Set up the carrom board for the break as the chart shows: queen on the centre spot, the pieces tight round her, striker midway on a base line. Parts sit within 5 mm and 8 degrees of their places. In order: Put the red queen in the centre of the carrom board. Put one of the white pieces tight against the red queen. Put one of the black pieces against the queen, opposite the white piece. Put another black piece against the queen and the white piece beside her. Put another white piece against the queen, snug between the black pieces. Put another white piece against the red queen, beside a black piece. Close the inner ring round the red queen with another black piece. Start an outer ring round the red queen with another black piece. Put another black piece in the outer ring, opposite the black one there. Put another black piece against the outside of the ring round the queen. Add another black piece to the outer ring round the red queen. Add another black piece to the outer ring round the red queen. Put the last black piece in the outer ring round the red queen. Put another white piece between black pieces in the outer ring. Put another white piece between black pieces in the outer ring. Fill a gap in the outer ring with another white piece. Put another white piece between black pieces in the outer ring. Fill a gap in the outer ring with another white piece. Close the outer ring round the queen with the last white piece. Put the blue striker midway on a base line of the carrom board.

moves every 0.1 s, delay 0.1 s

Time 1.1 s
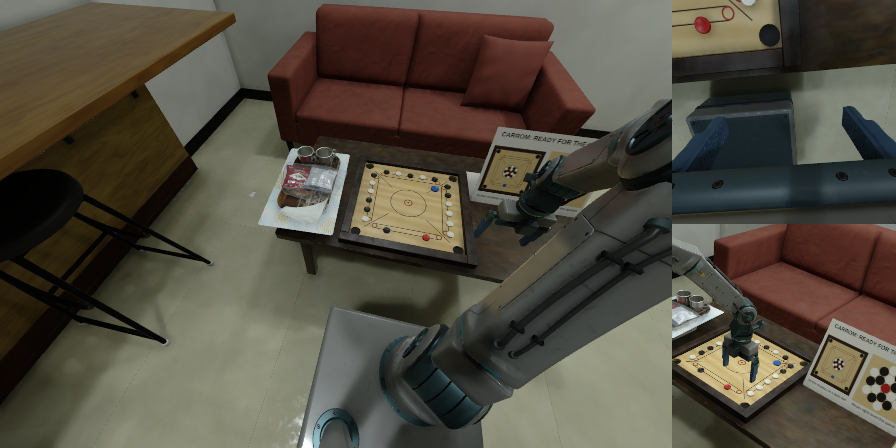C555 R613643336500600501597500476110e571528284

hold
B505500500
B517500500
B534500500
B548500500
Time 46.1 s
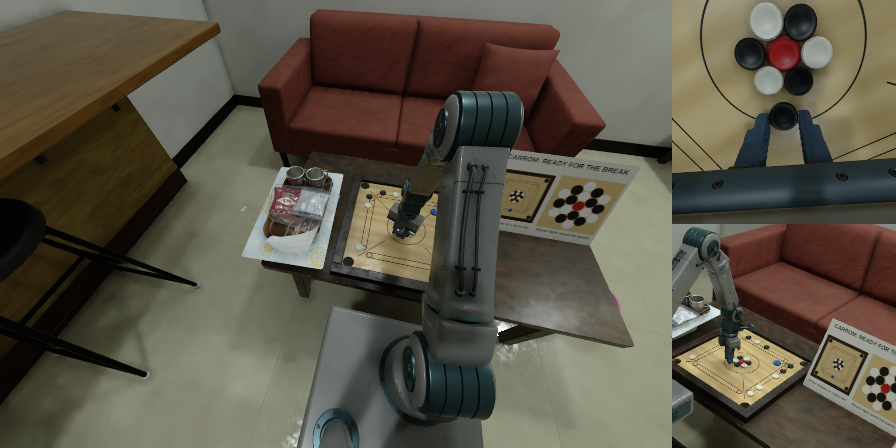C555 R558689370500600500578500437027e550553329

hold
R501508500
R502514501
R502513502
R502505503
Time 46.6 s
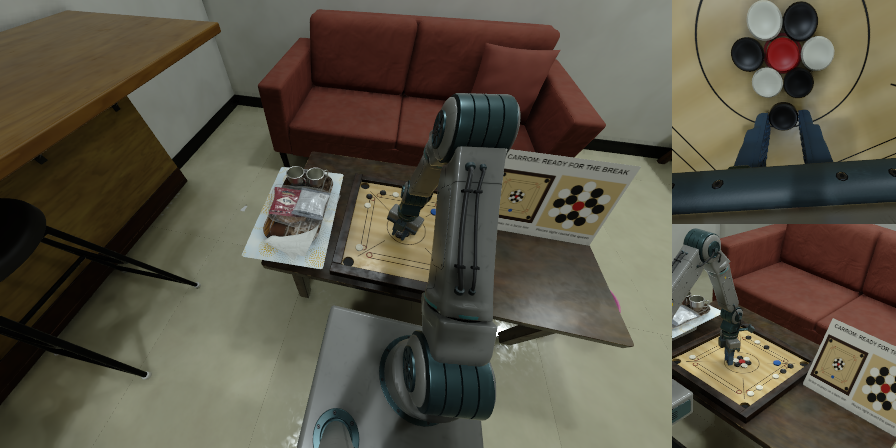C555 R559693370500600500578500437027e551556331

hold
R501500501500500500511
hold
hold
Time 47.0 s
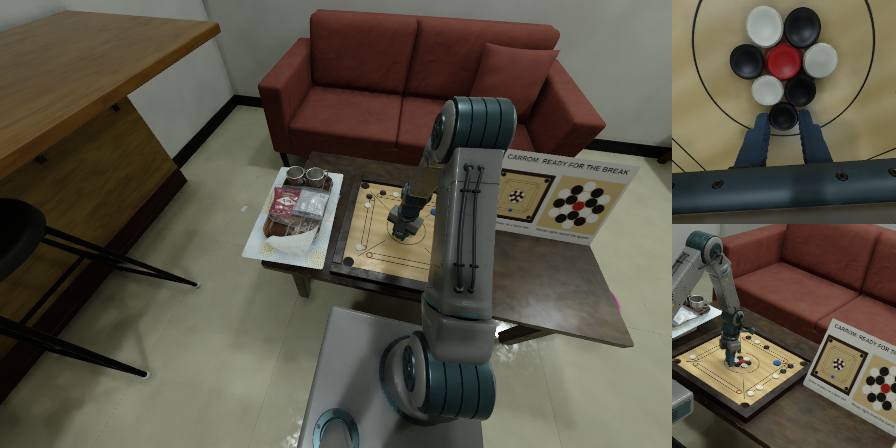C555 R559693371500600500578500437038e551557331

hold
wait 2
R499489499
R498479502
R496481521
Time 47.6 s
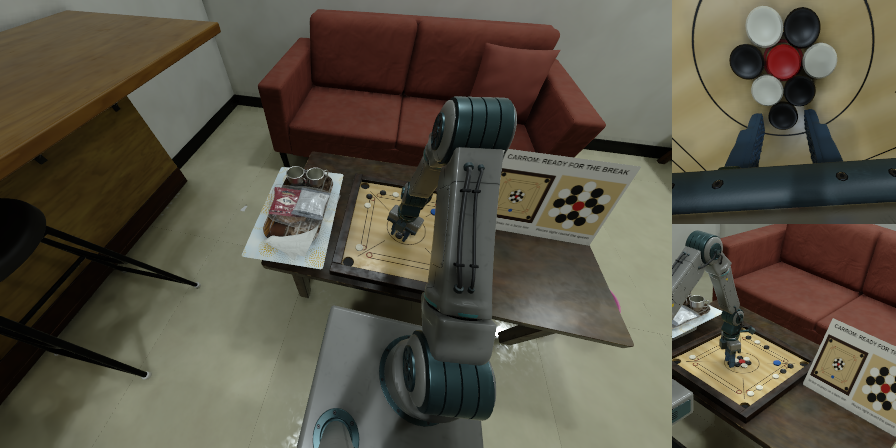C555 R559691371500600500578500437038e550554329

R495492543e496513510
R493499554e496524518
R493499556
R493500556
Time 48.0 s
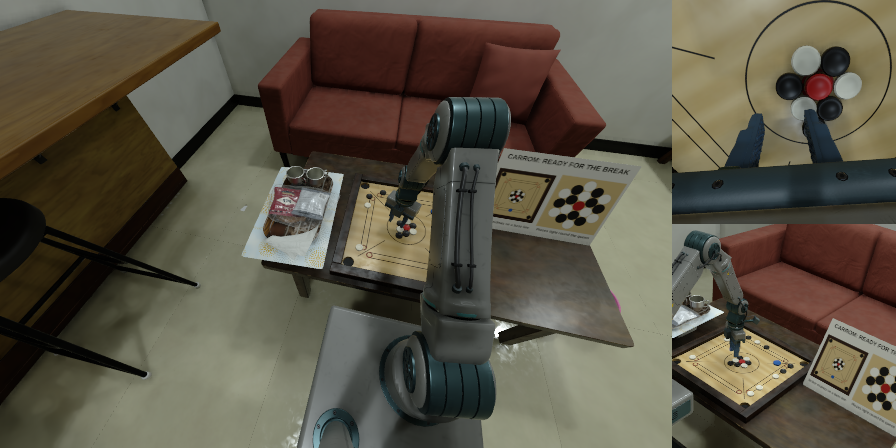C555 R557687388500600500578500437038e548561335

R493502556
R493503556
R493504556
R494505557
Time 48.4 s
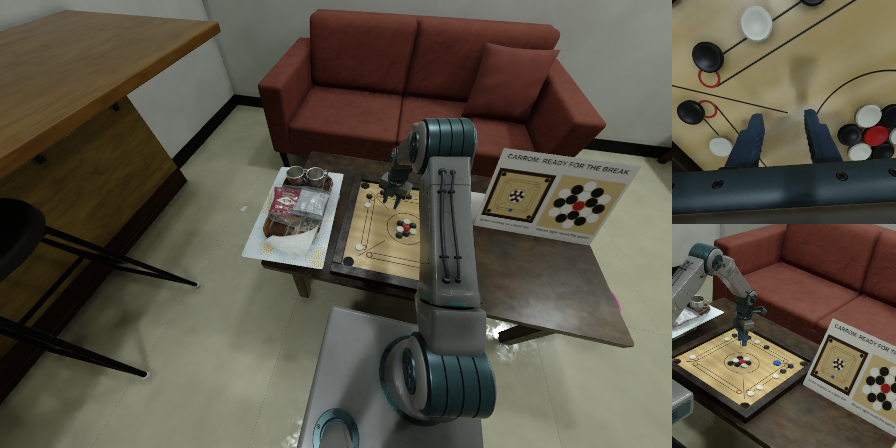C555 R554687411500600499578500437038e547577344

R494505554
R496503534
R498501513
hold
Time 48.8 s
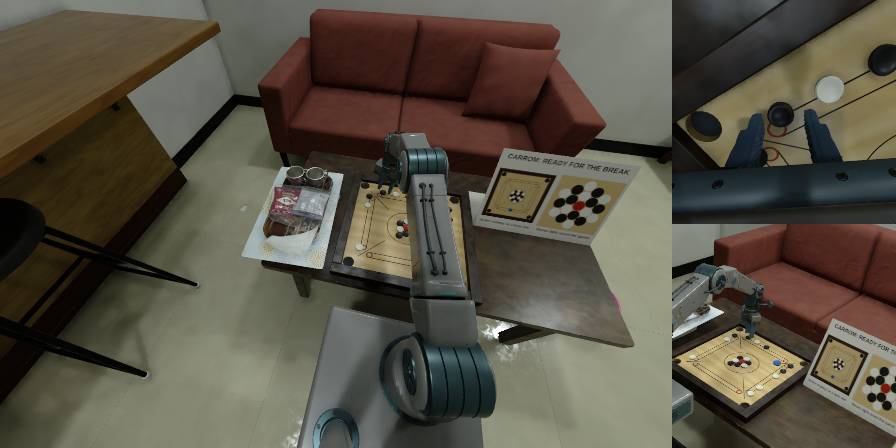C555 R552689428500600499578500437038e546593349

hold
R501507500
R501513500
R501513500
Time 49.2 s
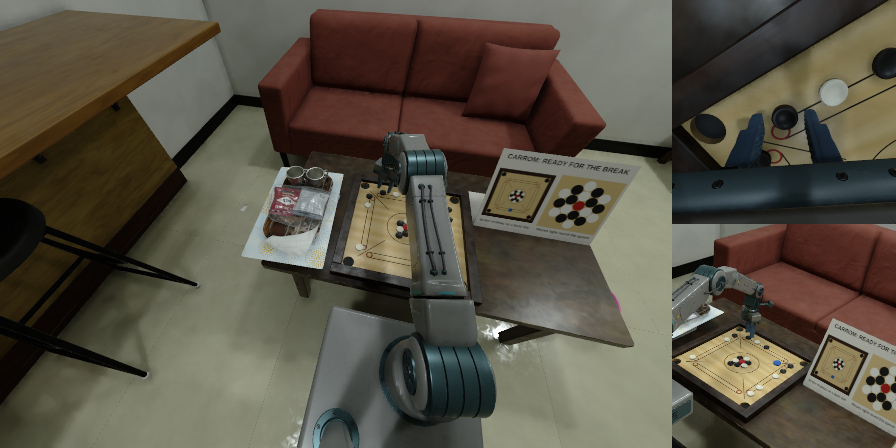C555 R552690428500600500578500437038e546595349

R500506501
hold
hold
hold
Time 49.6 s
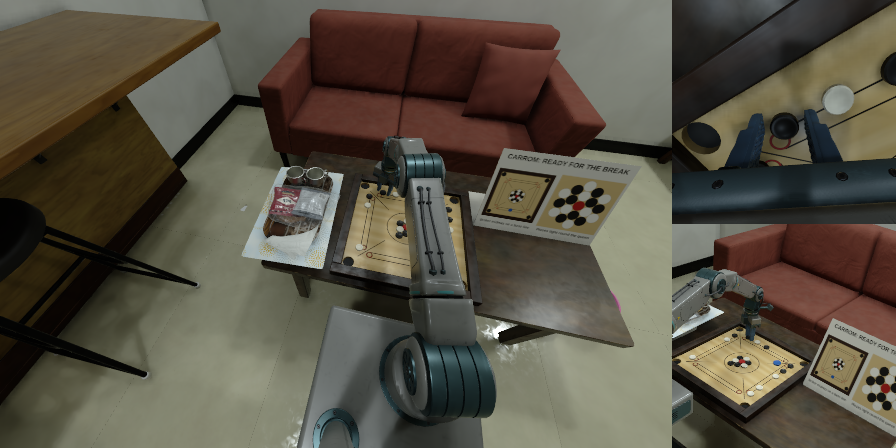C555 R552693429500600500578500437038e546596350

R500500500500500500486
hold
hold
hold
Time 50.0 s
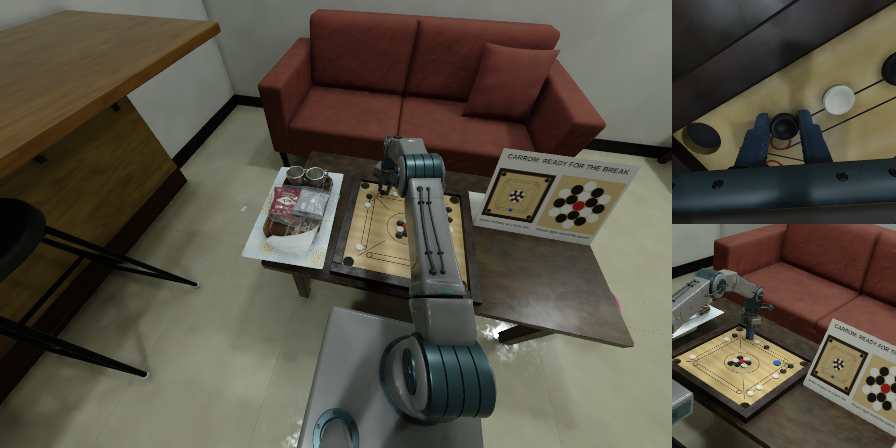C555 R552693429500600500578500437027e546596350

hold
R500499500500500500495
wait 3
R508489490
R516479479
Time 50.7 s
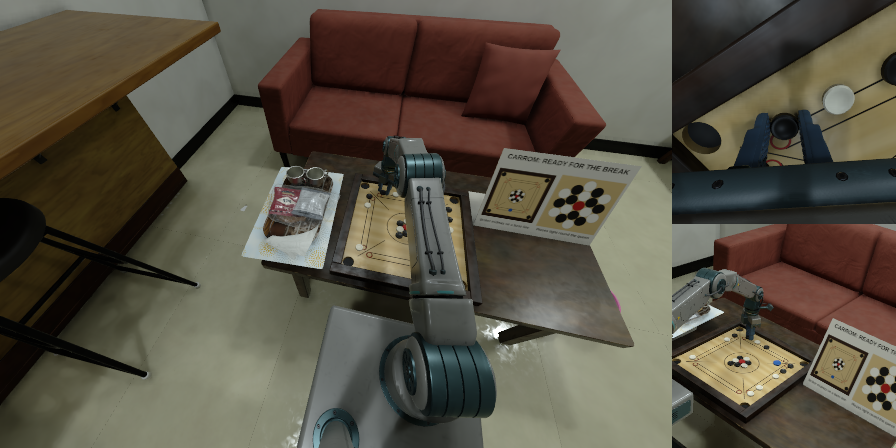C555 R553692427500600500578500437027e547594349

R523479469
R525491464
R527498462
R528499462
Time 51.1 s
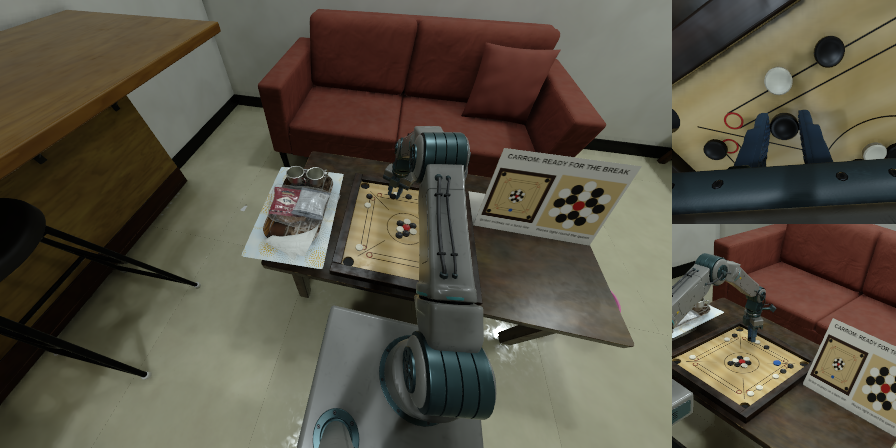C555 R563687414500600501578501437027e552576343

R528501462
R528503462
R528504462
R526505464
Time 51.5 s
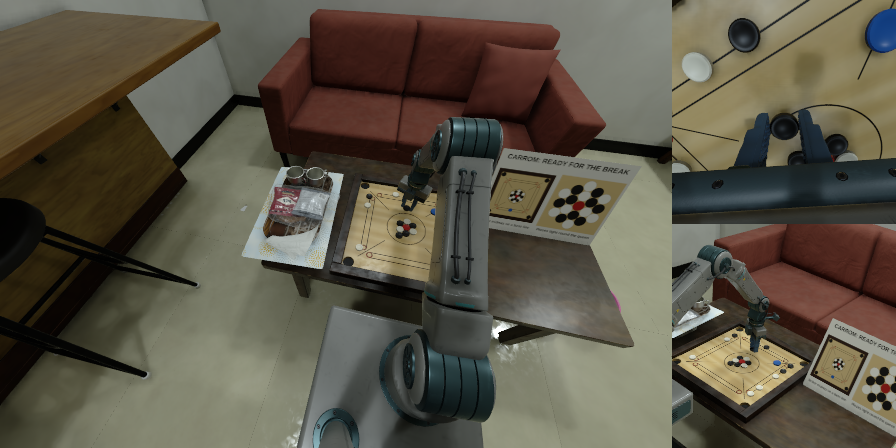C555 R574688398500600501578500437027e559567337

R517503477
R506501491
hold
hold
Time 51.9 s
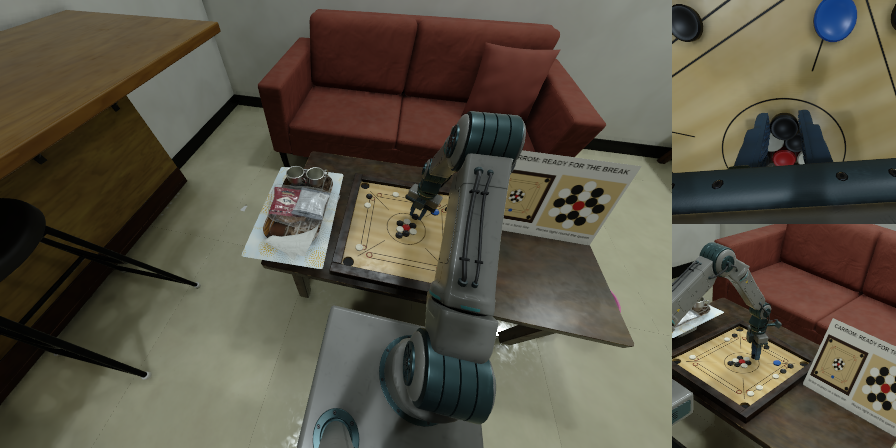C555 R579689392500600500578500437027e561565335

R500507500
R499514499
R498513498
R498506498
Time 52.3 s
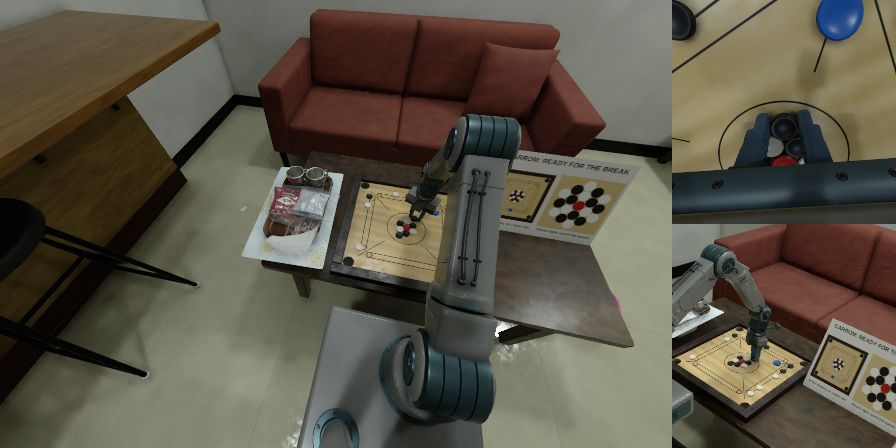C555 R578693391500600500578500437027e562567337

hold
R499501499500500500511
hold
hold
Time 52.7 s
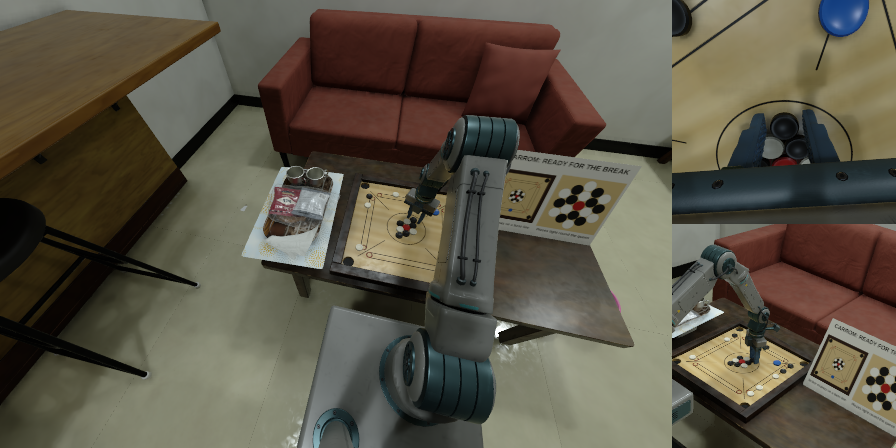C555 R578693391500600500578500437038e561567337

hold
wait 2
R505488509
R509479519500499500500
R507481531500493500500
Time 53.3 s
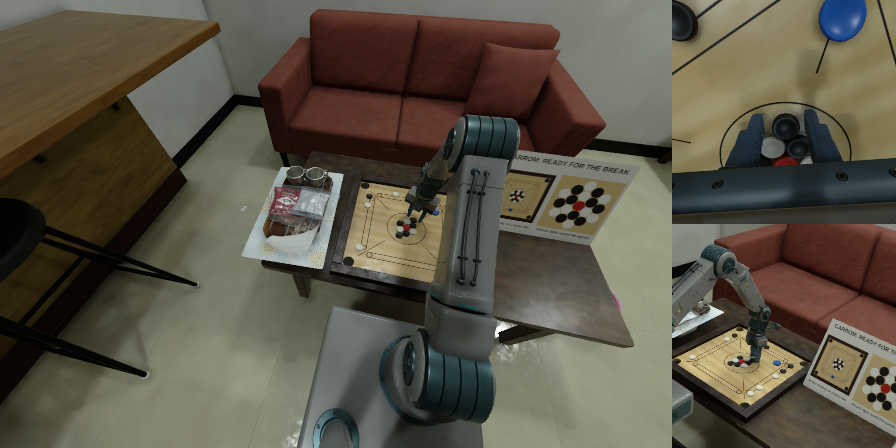C555 R580689395500600500578500438038e562567336

R500492539500486500500
R496499543500483500500
R497502543500482500500
R497505544500482500500
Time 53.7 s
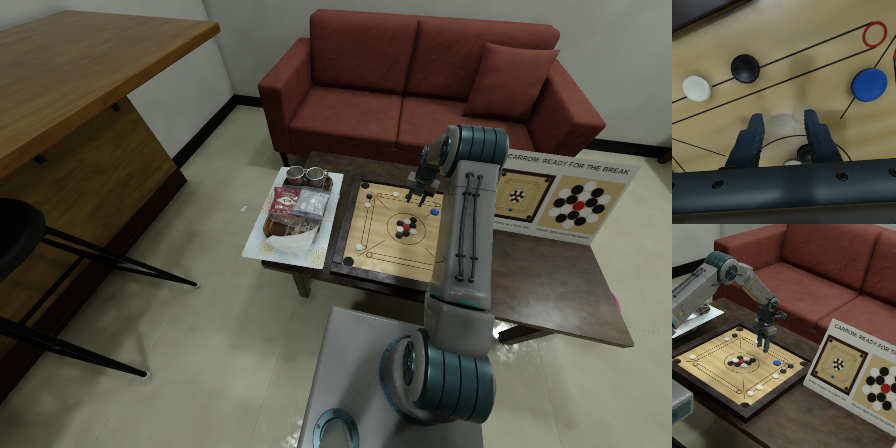C555 R579687411500600500590500456038e563577342

R497507541500483500500
R497505526501489500500
R499502510
hold
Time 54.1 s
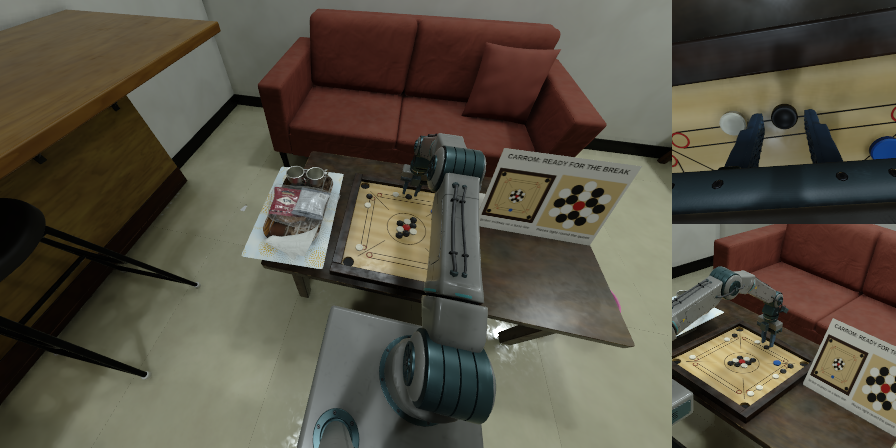C555 R578689422500600500596500472038e563590346

hold
R500507500
R501513500
R500513500
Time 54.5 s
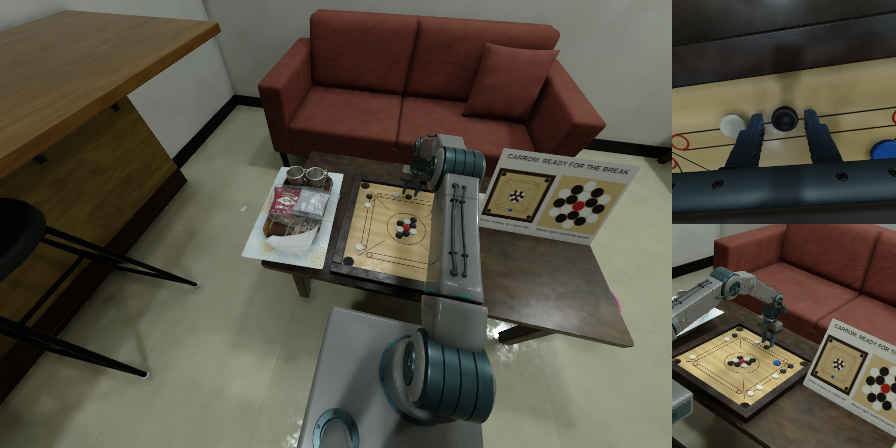C555 R578691422500600500596500471038e563591346

R500506500
R500501500
hold
R500500500500500500486
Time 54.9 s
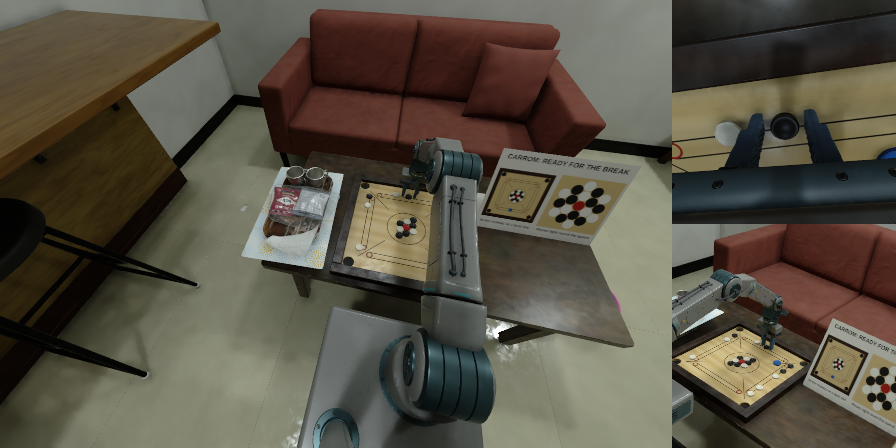C555 R578693422500600500596500471038e563592347

hold
hold
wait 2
R500500499500500500495
hold
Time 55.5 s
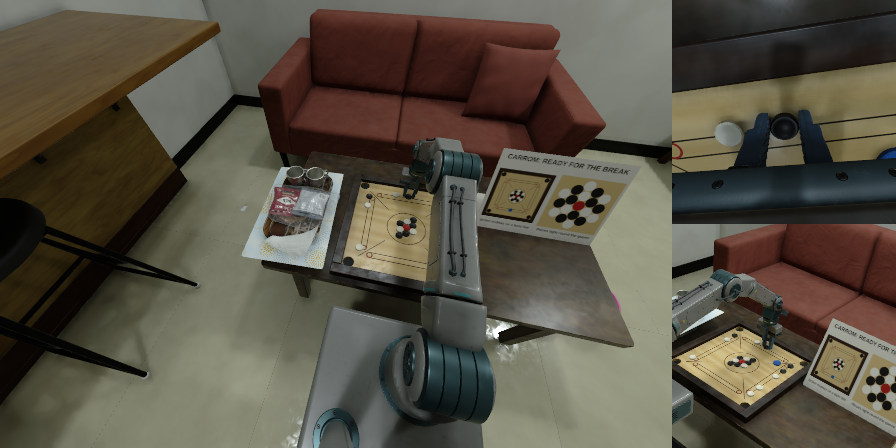C555 R578693422500600500596500471027e563592347

hold
hold
R495488489
R489479478500499500500
R486479473500493500500
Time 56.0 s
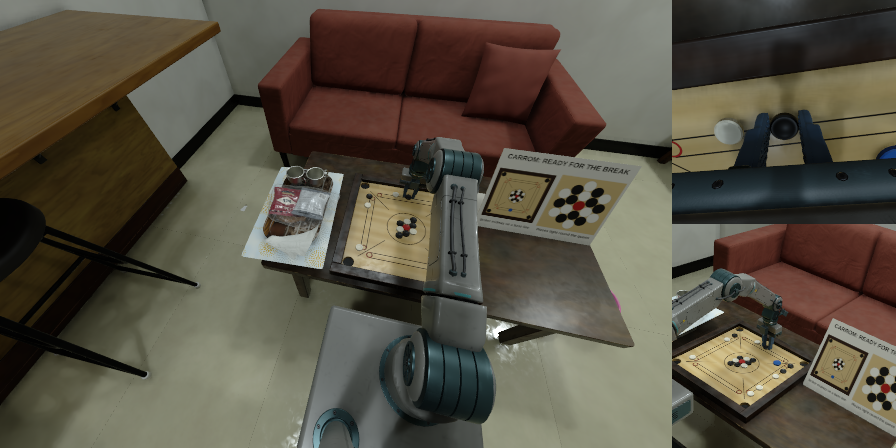C555 R577690419500600500596500471027e562584344

R486492473499487500500
R486498473499484500500
R486499473500483500500
R487501474500483500500
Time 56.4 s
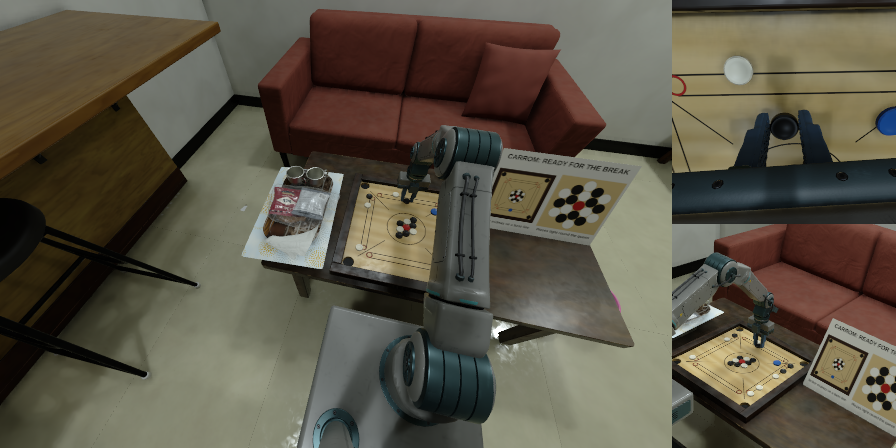C555 R571687408500600500599500489027e561572340

R487502474499483501500
R487504474499483501500
R488505475500484500500
R492504484500490500500
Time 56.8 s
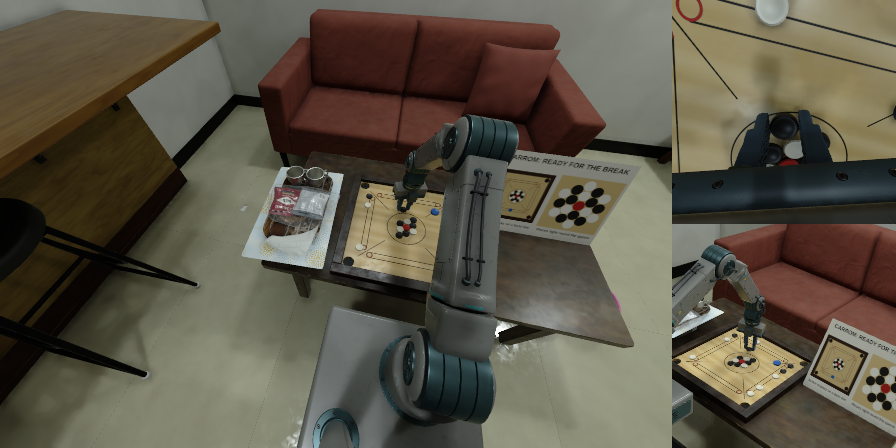C555 R566688398500600500599500513027e561566336

hold
R500500500
R500500500500500500500
R500501500
